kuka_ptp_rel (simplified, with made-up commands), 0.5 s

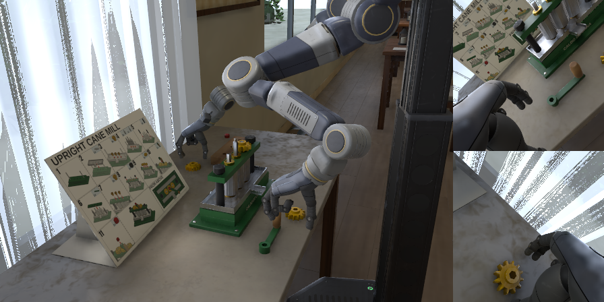R joints 33 50 -94 64 19 -49 64, 590 -151 50, 0 0 -100, 99 -10 0, 70, tips 15 4 125, 24 89 126, 6 89 125, -10 40 66, -21 39 59. L joints 10 61 120 109 -37 -110 -157, 239 386 132, 1 0 -100, -91 42 0, 70, tips 15 -4 125, 24 -89 125, 6 -89 126, -10 -40 66, -22 -39 60. Torso joints 679. Base. Camera 241 1200 622, 15 -91 -37, -99 -15 -3

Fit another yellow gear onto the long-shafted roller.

R: PTP_REL {A1 -2.70, A2 -1.11, A3 0.80, A4 -3.09, A5 -1.25, A6 1.32, A7 1.24}
L: GRIP(69.6)
